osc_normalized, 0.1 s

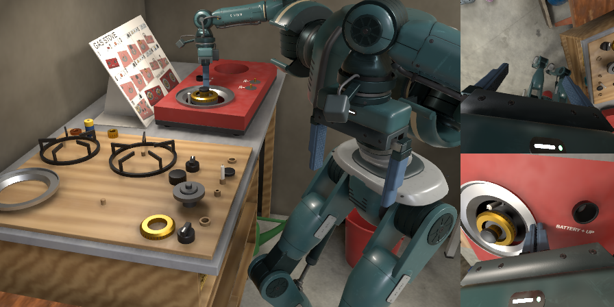R 123 -632 89, 7 17 -98, -41 -89 -19, 3. L 315 272 269, 0 0 -100, 22 -98 0, 110. Base. Camera 699 643 586, -41 -78 -48, -89 46 0

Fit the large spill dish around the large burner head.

[0.002, 0.000, -0.001, -0.001, -0.004, -0.002, 0.75, 0.000, 0.000, 0.000, 0.000, 0.000, 0.000, -1.00, 0.000, 0.000, 0.000]
